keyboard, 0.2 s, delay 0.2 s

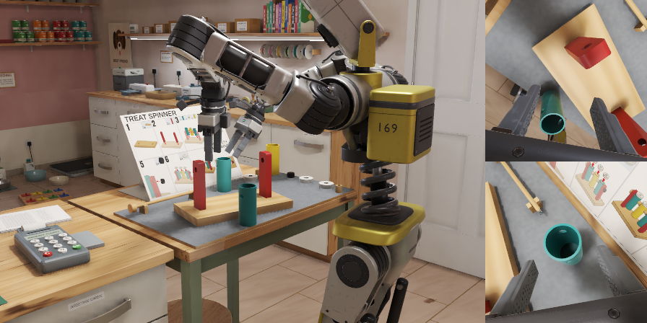R -36 389 1774, -54 82 -20, -34 1 94, 70. L -82 320 1451, -2 99 14, 28 -13 95, 60. Base. Camera 1390, 0 23 97, 100 1 0

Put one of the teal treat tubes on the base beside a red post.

L> a51 f5 w8 i2 q12 x7
